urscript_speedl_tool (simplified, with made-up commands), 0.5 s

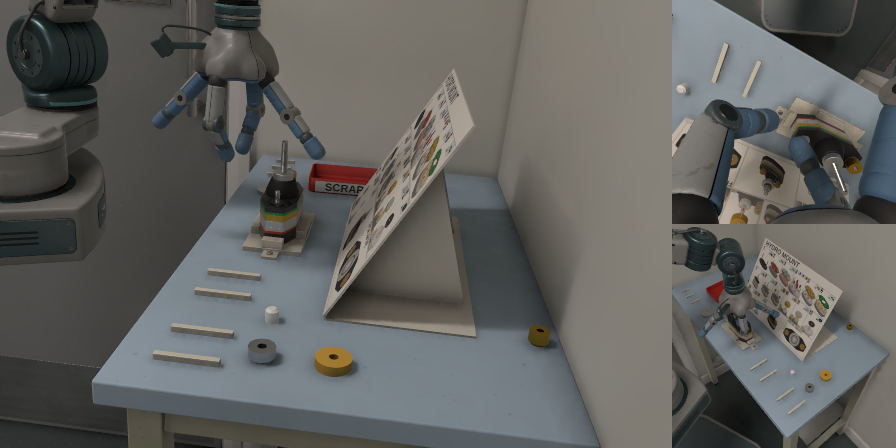R -121 258 914, 0 100 0, 39 0 92, 21, tips 0 -20 157, 124 0 138, 0 20 157, -124 0 138. Base. Camera 430, 3 37 93, 100 -7 0

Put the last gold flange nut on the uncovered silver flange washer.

speedl(in_tool([0.000, 0.000, 0.000, 0.00, 0.00, 0.00]), a=5)
rq_move(144)
set_thumb([0.000, -0.069, 0.013])
set_index([-0.025, 0.000, 0.019])
set_middle([0.000, 0.066, 0.014])
set_ring([0.026, 0.000, 0.019])
set_base([0.000, 0.000, 0.000])
